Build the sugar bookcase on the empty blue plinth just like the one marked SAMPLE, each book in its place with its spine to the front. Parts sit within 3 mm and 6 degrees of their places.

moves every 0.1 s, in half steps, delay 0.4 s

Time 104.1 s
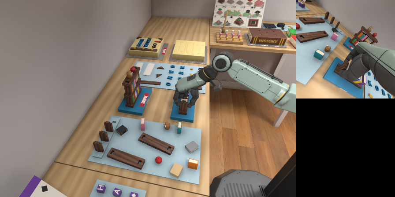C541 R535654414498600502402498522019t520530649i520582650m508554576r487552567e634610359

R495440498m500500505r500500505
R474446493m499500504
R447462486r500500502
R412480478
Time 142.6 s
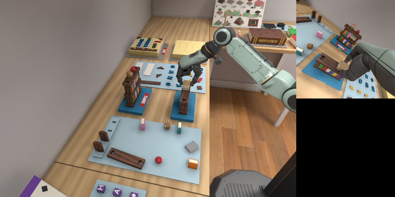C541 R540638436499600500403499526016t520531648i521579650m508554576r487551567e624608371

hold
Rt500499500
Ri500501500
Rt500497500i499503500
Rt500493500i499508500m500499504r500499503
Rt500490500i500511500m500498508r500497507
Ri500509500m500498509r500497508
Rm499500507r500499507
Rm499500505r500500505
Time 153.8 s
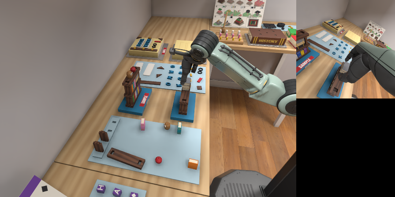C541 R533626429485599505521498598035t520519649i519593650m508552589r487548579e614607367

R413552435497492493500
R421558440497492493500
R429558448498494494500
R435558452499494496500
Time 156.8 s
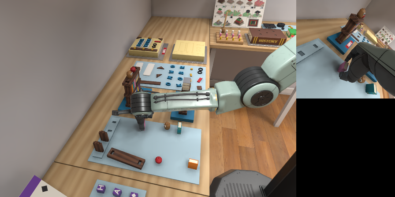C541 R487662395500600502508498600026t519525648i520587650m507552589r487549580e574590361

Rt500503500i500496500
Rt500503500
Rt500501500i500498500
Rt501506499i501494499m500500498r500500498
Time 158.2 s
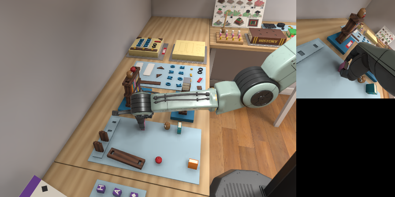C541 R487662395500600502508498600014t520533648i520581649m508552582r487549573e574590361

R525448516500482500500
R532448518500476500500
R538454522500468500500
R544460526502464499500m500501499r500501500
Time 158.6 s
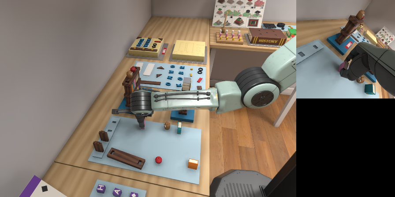C541 R487659395500600502507498600014t520533648i520581649m508552578r487550569e575591361

R545458528502464499500
R547458529500464500500
R556462534500458500500
R564464540499450498500
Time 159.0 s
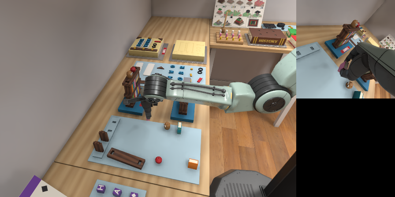C541 R494648399499600501488499599015t520533648i520581649m508553577r487551568e588598362

R567466541499446498500
R565478542500448500500
R562492538500450500500
R561498537500450500500
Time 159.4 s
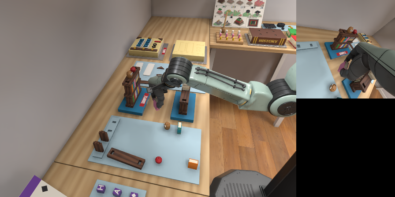C541 R505639406499600502459498591015t520533648i520581649m508554576r487552568e604605365

R561498537500452500500
R562498538500452500500
R562500538500452500500
R550500530500460500500
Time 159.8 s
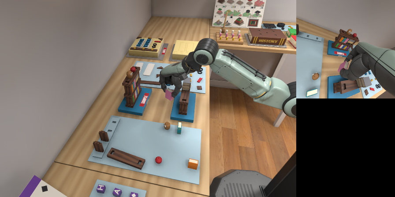C541 R519634414499600501427499568015t520533648i520581649m508554576r487552568e619608366

R531500520502474499500
R514500510502486499500
hold
R500500500499500498500
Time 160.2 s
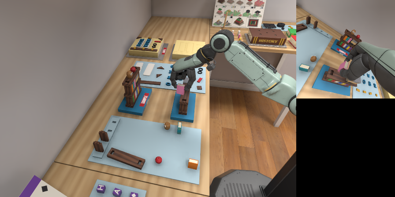C541 R533634423498600500407498537015t520533648i520581649m508554576r487552568e626609366

R500500500
hold
R501502502
R503504503499500498500
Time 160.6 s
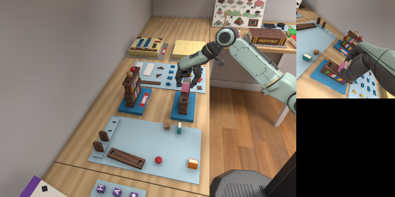C541 R538634426497600501403497524015t520533648i520581649m508554576r487552568e627609367

R503506503
R501508504
R501512504
R501512502
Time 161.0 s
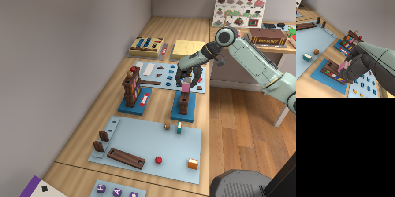C541 R538634426498600501403498524015t520533648i520581649m508554576r487552568e626609367

R500510500
R500508500
hold
hold
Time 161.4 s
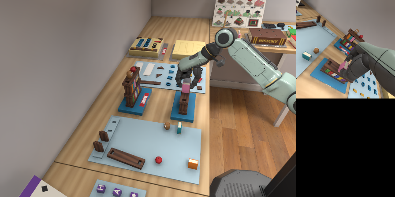C541 R538636427499600500403499524015t520533648i520581649m508554576r487552568e626609367

Rt501509498i501492498
R500502500t500502500i500498500
Rt500499500i500501500
hold
Rt500499500i500501500
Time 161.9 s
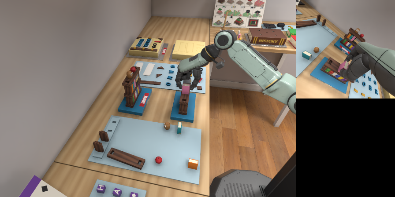C541 R538638427499600500403499524017t519532648i520581650m508554576r487552568e627609367

R500502500t500499500
Rt500497500i500503500
Rt500496500i500504500
Rt500496500m500499503r500499502
Rt500497500m500499507r500498506
Rt500498500m500500507r500499506
Rm500500507r500499507
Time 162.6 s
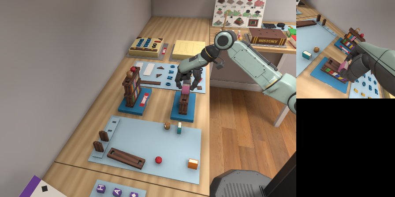C541 R538638427499600500403499524020t519530648i520583650m508554576r487552568e627609367

Ri499501500m500500506r500499506
Rm500499505
Rm500500502r500499502
Rm500500502
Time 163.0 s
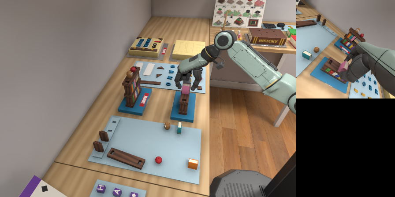C541 R538638427499600500403499524025t519526648i520587650m508553582r487550573e627609367

R500498500r500500501
R500490500
R499480498
R499466498500502500500t500499500
R498458494497508499500
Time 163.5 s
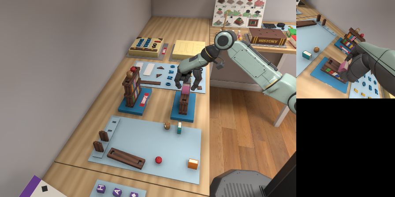C541 R538638427499600500403499524026t519525648i519588650m508553588r487548579e627609367

R494468479496524501500
R491486465496542501500
R489496455496550501500
R488500453495552504500
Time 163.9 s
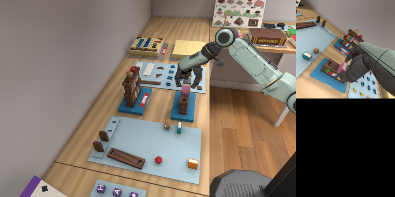C541 R538634426499600500403499525026t519525648i519588650m508552589r487549580e626609367

R488502453495554504500
R488506453495554504500
R488508453496552506500
R488512453498552505500
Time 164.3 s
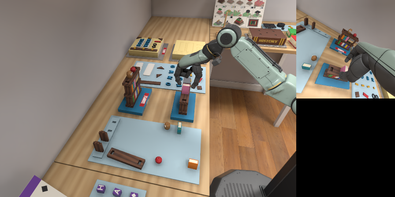C541 R536629420498600498414499550026t519525648i519588650m508552589r487549580e628609364

R488524453498552505500
R488536451498552505500
R488542453498552505500
R488548453498554505500
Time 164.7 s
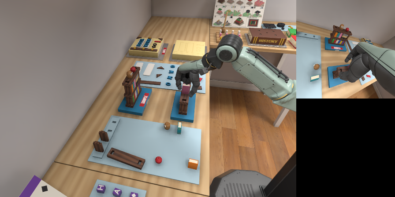C541 R534630409493600496441499581026t519525648i519588650m508552589r487549580e632609360

R488554451498554507500
R487558454498550507500
R491560465500538504500
R494554479499524503500
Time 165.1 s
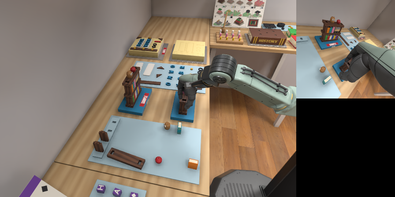C541 R531637399487599499477498597026t519525648i519588650m508552589r487549580e630609360

R496534491498510501500
R499516498
hold
hold
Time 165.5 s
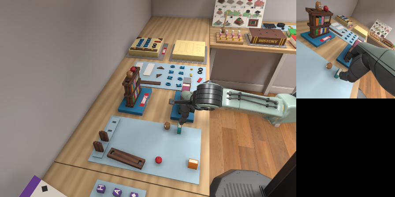C541 R528650389483599505514497599026t519525648i519588650m508552589r487549580e623609359

hold
R500508500500502500500
R500518500
R500526500
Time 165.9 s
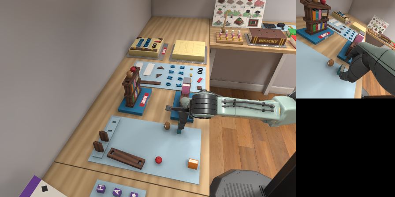C541 R528655388483598505519498598026t519525648i519588650m508552589r487549580e622609359

R500528500
R500526500
R502520499
R502510499
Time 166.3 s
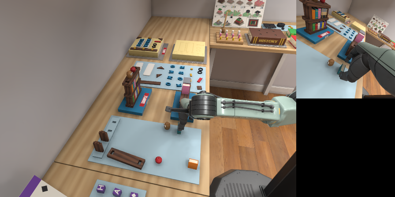C541 R528657388483598505519498598026t519525648i519588650m508552589r487549580e621609359

R500502500
hold
hold
R500502500t500501500i500499500
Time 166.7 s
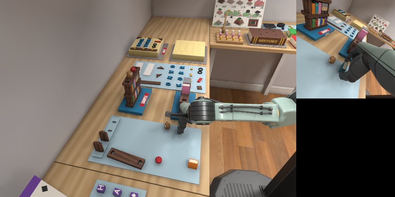C541 R528662388483598505519498598026t519525648i519588650m508552589r487549580e622609359

Rt500505500i500496500
hold
Rt500504500i500496500
Rt500503500i500496500
Rt500503500i500496500
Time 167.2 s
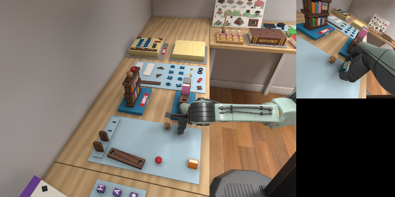C541 R528663388483598505519498598026t519525648i519587650m508552589r487549580e622609359

R500494500t500503500i500496500
R500484500500498500500t500499500i500499500
R503462507500490500500t501504499i501495499m500500499r500500499
R505442518500480500500t501509498i501491498m500499496r500500496
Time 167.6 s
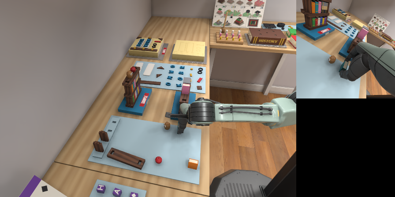C541 R528663388483598505519498598018t519530648i520582650m508552589r487549580e622609359

R507432529498466501500t501513497i501488497
R511430539500452500500m500500496r500500496
R512434543500448500500i502488497m500500496r500500497
R511442541500448500500m500500496r500500497
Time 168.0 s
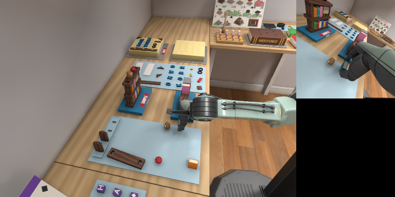C541 R528657389483599504514498599016t519531648i520581650m508552589r487549579e623609359

R511452539501450502500m500500496r500501497
R509458540503450501500m500500496r500501497
R509472540502450499500
R511484539500450500500m500501497r500501497
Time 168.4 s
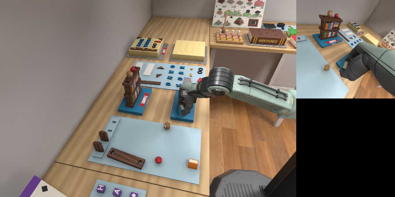C541 R531642397483599497479500598015t519532648i520580650m508552583r487549574e632609359

R511488539500450500500
R509492540501452502500
R509498540501452502500m500501499r500501499
R509500540500450500500
